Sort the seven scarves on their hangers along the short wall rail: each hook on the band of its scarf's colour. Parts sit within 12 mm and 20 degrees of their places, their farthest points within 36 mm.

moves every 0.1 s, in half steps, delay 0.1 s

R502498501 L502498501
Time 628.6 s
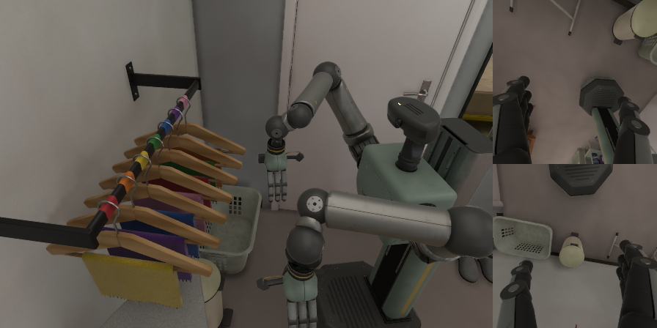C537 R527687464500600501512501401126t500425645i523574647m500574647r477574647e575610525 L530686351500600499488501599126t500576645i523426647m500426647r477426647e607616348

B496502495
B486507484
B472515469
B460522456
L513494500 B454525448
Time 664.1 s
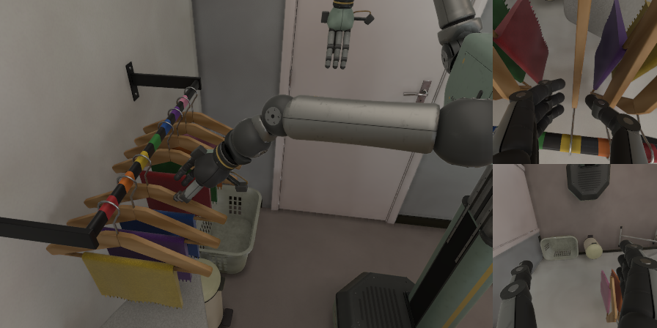C537 R574587508500600501484501401126t500425645i523574647m500574647r477574647e644511540 L462627386431571516482505402028t500524645i523478647m500478647r477478647e580560345

L482532504t500495500i500505500m500505500r500505500
L488524503t500495500i500505500m500505500r500506500e485514526
L493514502t500495500i500505500m500505500r500505500
L499506502t500495500i500505500m500505500r500506500
L502502501500498500500t500495500i500505500m500505500r500506500
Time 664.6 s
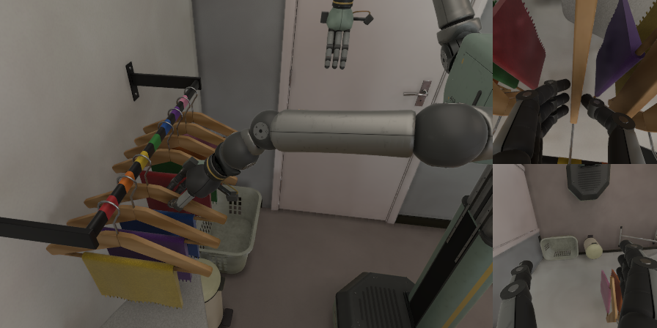C537 R574587508500600501484501401126t500425645i523574647m500574647r477574647e644511540 L458633387431571516482505402014t500517645i523486647m500485647r477486647e577564350

Lt500495500i500505500m500505500r500506500
Lt500495500i500506500m500505500r500506500
Lt500500499i500501500m500503500r500501500
Lt500489495i500505497m500505497r500506497
Lt500479490i500510495m500510495r500511495
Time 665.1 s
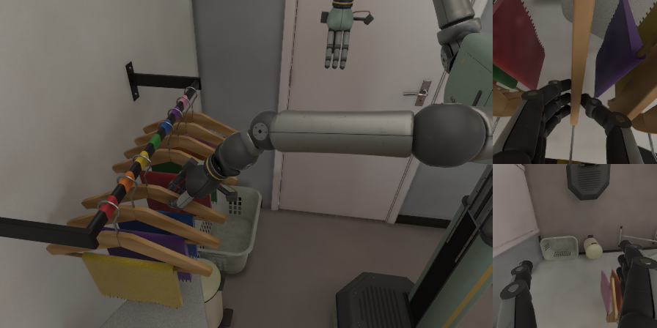C537 R573587508500600501484501401126t500425645i523574647m500574647r477574647e644511540 L458634387431571515483505402009t500515645i523489647m500489647r477489647e577564350

Lt500472484i500514493m500513493r500515493
Lt500473485m500513494
Li500514494
L504496501t500475486
L506486502m500514494
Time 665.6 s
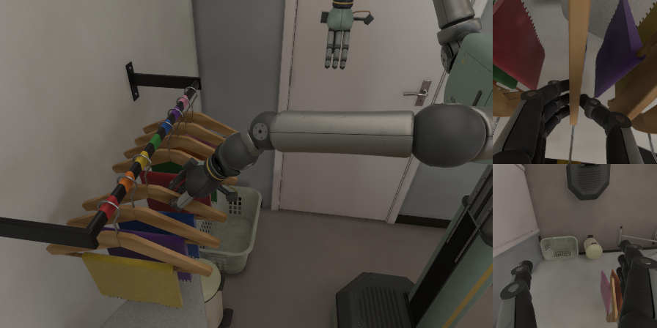C537 R573587508500600501484501401126t500425645i523574647m500574647r477574647e644511540 L458634387431571515483505402006t500513644i523489646m500489646r477490647e577564350

L509478507
L510480526
L512488543
L512492556
L511496557
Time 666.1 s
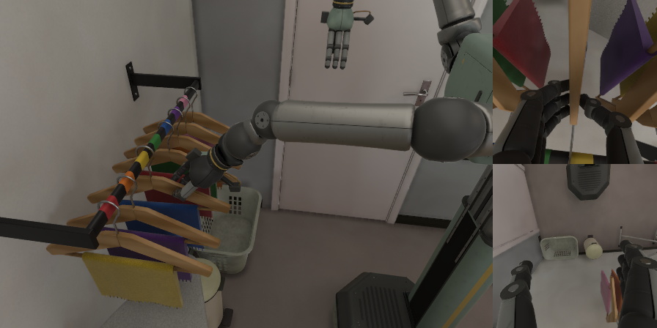C537 R574587508500600501484501401126t500425645i523574647m500574647r477574647e644511540 L460630395431571515483505402006t500513644i523489646m500490646r477490647e577562352

L511500554
L510504546499502502500
L506508531
L503512512t500481491i500511496m500510496r500512495
L500508503t500493498i500504499m500504499r500504499
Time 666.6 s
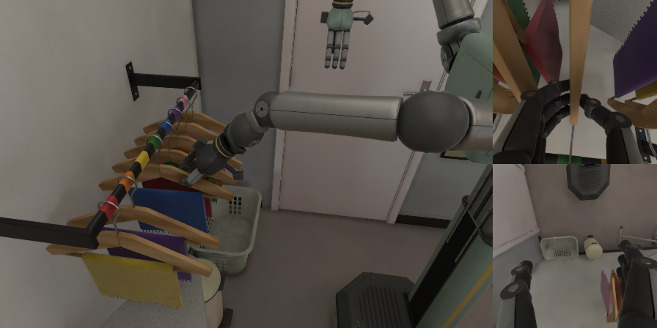C537 R573587508500600501484501401126t500425645i523574647m500574647r477574647e644511540 L461633405431571515482504402006t500513644i523489646m500489646r477490647e575563357

L502504501t500501500i500499500m500499500r500499500
hold
Lt500500499
Lt500500499i500499499m500499499r500499499
Lt500502500i500497500m500497500r500497500
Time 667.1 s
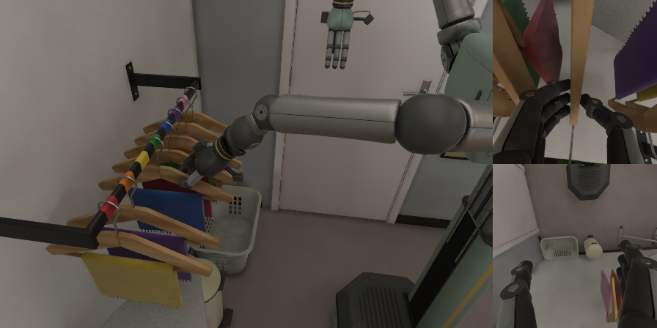C537 R574587508500600501484501401126t500425645i523574647m500574647r477574647e644511540 L461633405431571516482505402010t500516645i523488647m500488646r477488647e575563357

Lt500507500i500492500m500492500r500491500
Lt500512500i500490500m500490500r500489500
Lt500509500
Lt500505500i500495500m500495500
L508490499t500501500e501490506
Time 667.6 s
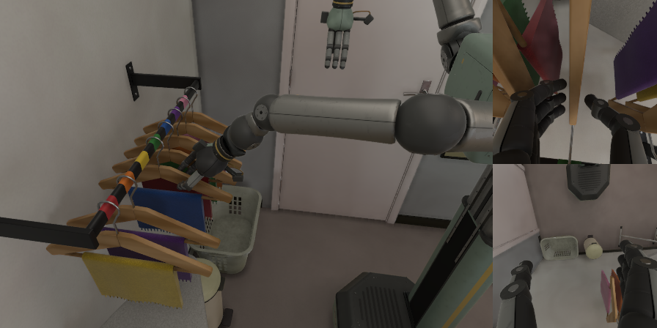C537 R573587508500600501484501401126t500425645i523574647m500574647r477574647e644511540 L461634405431571516482505402030t500525645i523478646m500478646r477477647e574563357

L517474498
L528454497
L540436491
L537434473
L520452442
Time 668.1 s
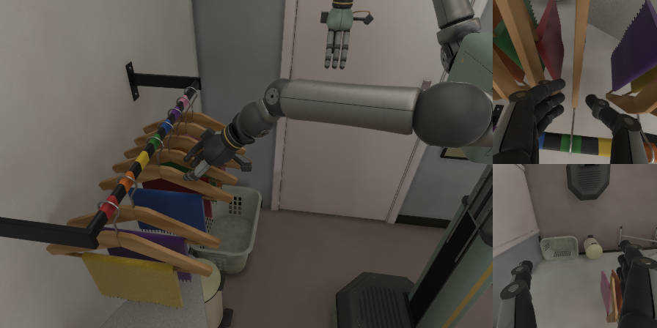C537 R574587508500600501484501401126t500425645i523574647m500574647r477574647e644511540 L468621403431570516482505402031t500526645i523477646m500477646r477476647e580555350

L504474417
L494490404e520502462
L488498402
L487496403
L489496404
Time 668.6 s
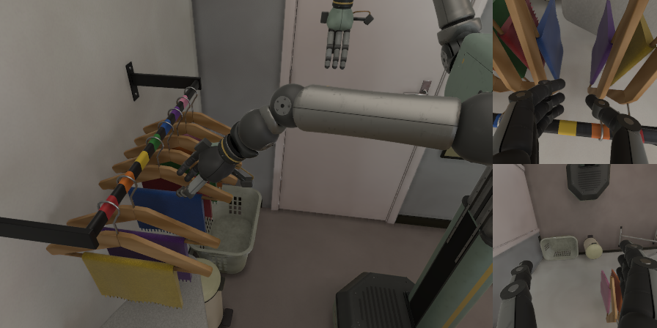C537 R573587508500600501484501401126t500425645i523574647m500574647r477574647e644511540 L466618377431571516482505402031t500526645i523477646m500477646r477476647e586556338

L490496406
L488500409
L484506416
L483510431
L487510449
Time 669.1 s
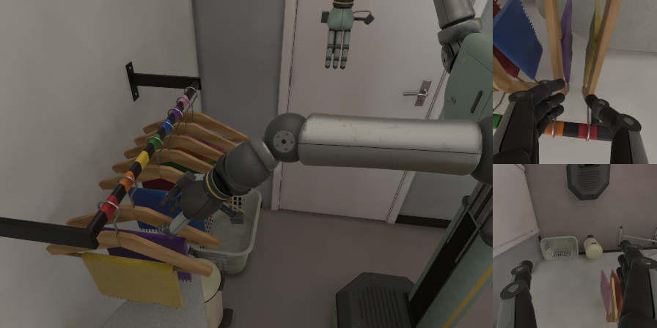C537 R574587508500600501484501401126t500425645i523574647m500574647r477574647e644511540 L462620353431571516482505402031t500526645i523477646m500477646r477476647e587560334

L491506473
L499502489
hold
hold
hold
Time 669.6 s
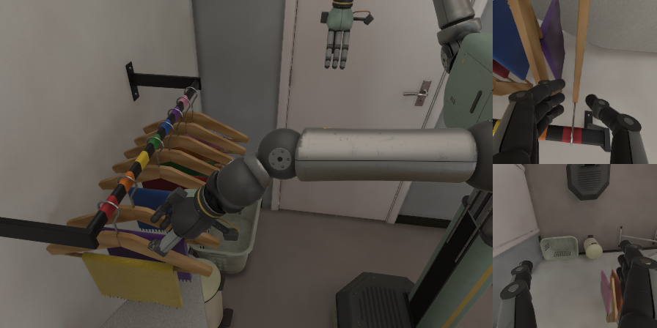C537 R574587508500600501484501401126t500425645i523574647m500574647r477574647e644511540 L460621349431571516482505402031t500526645i523477646m500477646r477476647e586562334

hold
L493514502
L483530505t500498500i500501500m500501500r500503500
L481536508t500495500i500505500m500504500r500506500
L479538507500498500500
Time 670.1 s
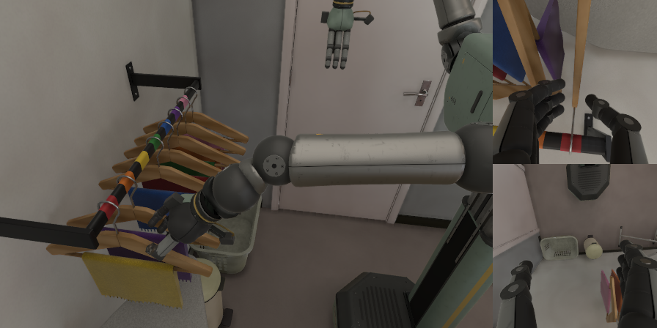C537 R573587508500600501484501401126t500425645i523574647m500574647r477574647e644511540 L457627349431571516482505402029t500524645i523478646m500478646r477478647e583565338

L482532506t500495500i500505500m500504500r500506500
L489524504t500495500i500505500m500504500r500506500
L495512503t500495500i500505500m500504500r500506499
L499506502t500495500i500505500m500504500r500506499
L503502502t500495500i500505500m500504500r500506500
